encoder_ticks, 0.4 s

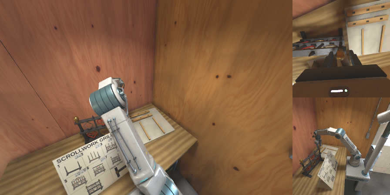R joints -16 36 -39 81 23 71 168, 620 -87 290, 0 1 -100, -23 -97 -1, 52. Torso joints 597. Base. Camera -3 98 790, 69 -48 -54, -57 -82 0
1867,2458,1605,2975,2315,2852,3959,52,597,0,0,2048

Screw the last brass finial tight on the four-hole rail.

1865,2454,1603,2967,2313,2863,3967,52,597,0,0,2048
